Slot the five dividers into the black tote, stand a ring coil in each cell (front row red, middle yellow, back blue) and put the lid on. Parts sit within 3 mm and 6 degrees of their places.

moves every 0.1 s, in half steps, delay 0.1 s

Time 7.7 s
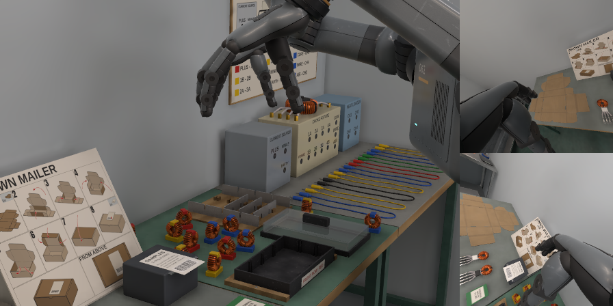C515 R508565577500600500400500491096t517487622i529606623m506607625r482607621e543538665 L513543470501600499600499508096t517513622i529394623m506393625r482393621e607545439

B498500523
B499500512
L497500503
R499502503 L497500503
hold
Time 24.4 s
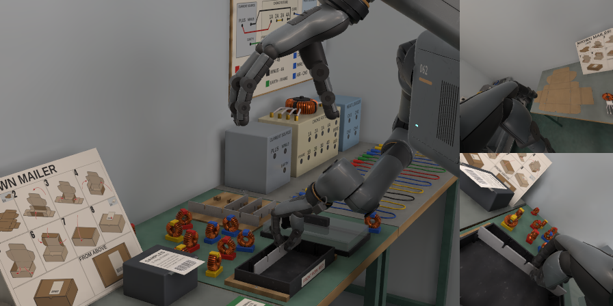C515 R535657623494599510416489553000t516540623i524553625m506554624r486542557e617598674 L519543464501600499599499514096t517513622i529394623m506393625r482393621e614544439

R499522498502500499500
R499518498
R499514498
R500510500
hold
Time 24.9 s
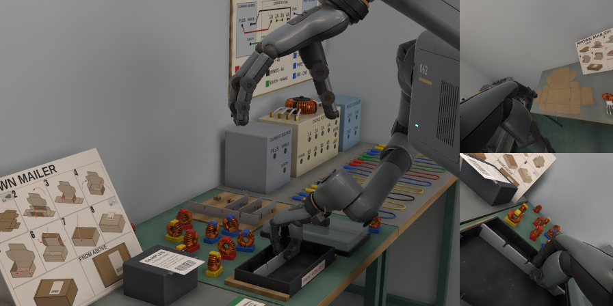C515 R535661623494599511416489553000t516540623i524553625m506554624r486542557e617600672 L519543464501600499599499514096t517513622i529394623m506393625r482393621e614544439

hold
Rt503522490i499486494
R500500500t502511496i499493497m500495497
Rt500499500i500501500m500500501
Rm500501500
Rt500499500i500502500m500502500
R500496500t500498500i500502500m500502499
R500490500t500497500i500503500m500503500
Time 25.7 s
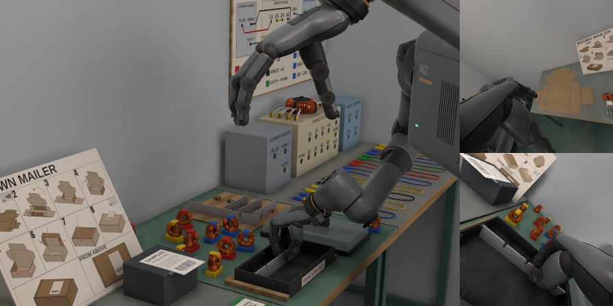C515 R535661623494599511416489553002t516538623i524556625m506556625r486542557e617600672 L519543464501600499599499514096t517513622i529394623m506393625r482393621e614544439

R500468500t500494500i501507500m500505500r500499504e496492510
R500448504500498500500i501506499r500498506e497482519
R490438528500484500500t501497500i500504499r500498507e501450545
R478442554497468499500r500499505
R467464575497452499500m500501500r500500504
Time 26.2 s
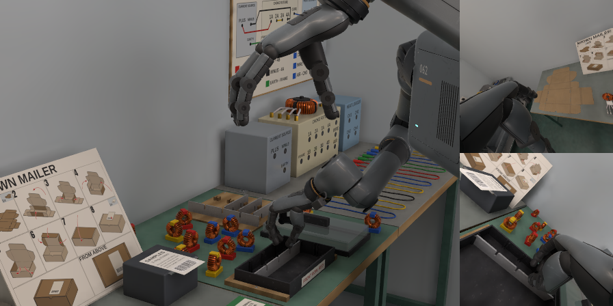C515 R533650627493599510412489545013t517532623i525562624m506561624r487540563e617588682 L519543464501600499599499514096t517513622i529394623m506393625r482393621e614544439

R462486588497444499500
R459496592497440499500
R459498592497438499500r500500501e488368529
R459498592498440501500e482402514
R460498593496440501500
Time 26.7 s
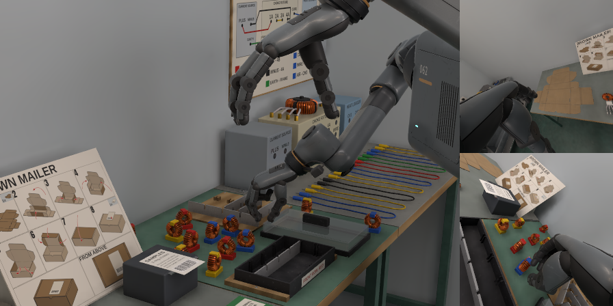C515 R523647650491600504401491493014t517532623i525562624m506562624r487540566e614552694 L519543464501600499599499514096t517513622i529394623m506393625r482393621e614544438

R460498595496440500500
R460498595497442499500
R459498592497444499500
R459496587497444499500e442526501
R461496586498446501500e452564498 Le502500499
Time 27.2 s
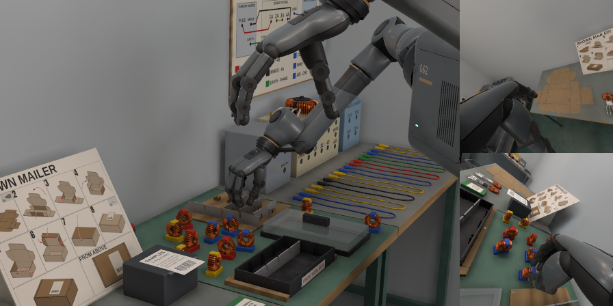C515 R512647675491600496420490441014t517532623i525562624m506562624r487540567e601548694 L519543464501600499599500514096t517513622i529394623m506393625r482393621e614544439

R467504584497448499500e444588490
R476520565499458496500e441586482
R487540537499474496500
R495538515499488498500
R497516503
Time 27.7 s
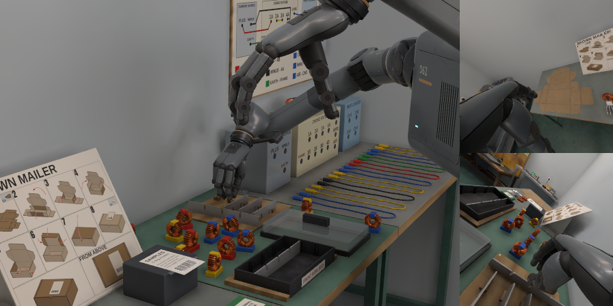C515 R505652692495599491447489416014t517532623i525562624m506562624r487540567e588568690 L519543465501600499599499514096t517513622i529394623m506393625r482393621e614544439

hold
hold
hold
hold
R506514493t500502500i500498500m500497500
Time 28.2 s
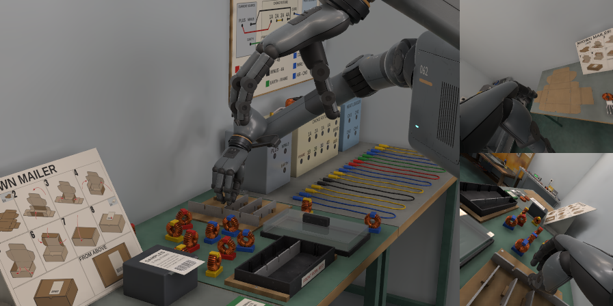C515 R504653692495599491448490415014t517532623i525562624m506562624r487540567e588569690 L519543464501600499599499514096t517513622i529394623m506393625r482393621e614544439

R511530489t500503500i500497500m500495500
R508540493i500496500
R503542497t500503500i500496500m500495500
R500528500502500499500t500503500i500496500m500495500
Ri500496500m500495500
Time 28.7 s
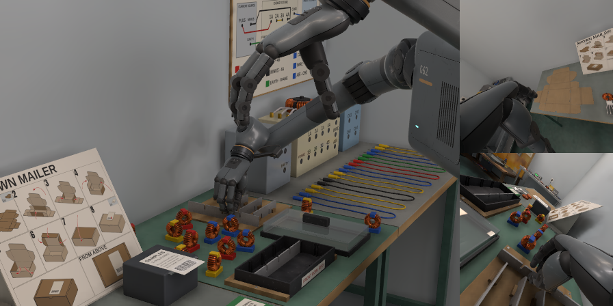C515 R506662690495599491448490416005t517535623i524558624m506556625r487540567e587574688 L519543464501600499599499514096t517513622i529394623m506393625r482393621e614544439

Rt500503500i500496500m500496500
Rt500498500i500496500m500500499
Rt500503499i500499500m500498499
Rt501513496i500495498m500493497r500500498
Rt502523491i499492496m500489495r500500497
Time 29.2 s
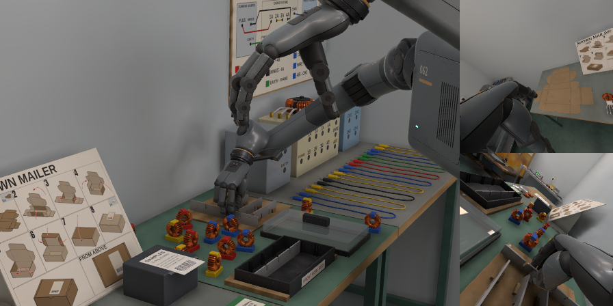C515 R506662691495600492448490415001t517536623i524554625m506553624r487540567e587574688 L519543464501600499599499514096t517513622i529394623m506393625r482393621e614544439

R500496500t503524490i499489495m500488494
R500478500t503523490i499488495r500500497
R501454497500498500500m500488493r500500497
R507426486500490500500
R517414467500480500500r500500497
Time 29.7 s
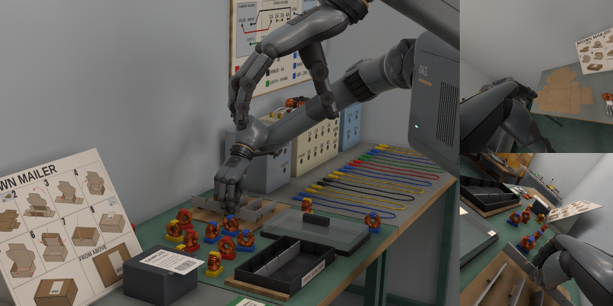C515 R506655690495600492449491415000t517539623i524554624m506551624r487540562e590566691 L519543464501600499599499514096t517513622i529394623m506393625r482393621e614544439

R531442436500462500500
R544480410499446498500
R549498401497440499500r500501497
R549502401497438499500
R549502401499438498500
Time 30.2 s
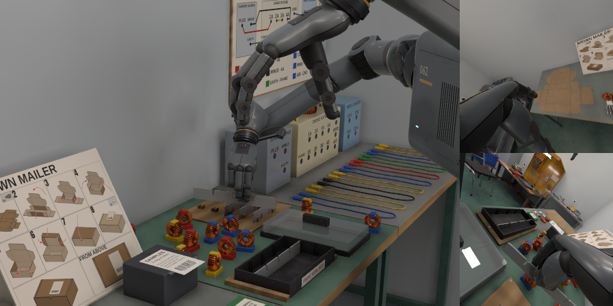C515 R517645670499600490490490401000t517539623i524553624m506551624r487541558e590557693 L519543464501600499599499514096t517513622i529394623m506393625r482393621e614544439

R550500398499438498500
R550500398499438498500r500501499
R550502398499438498500
R549502397499438498500
R550500398499438498500
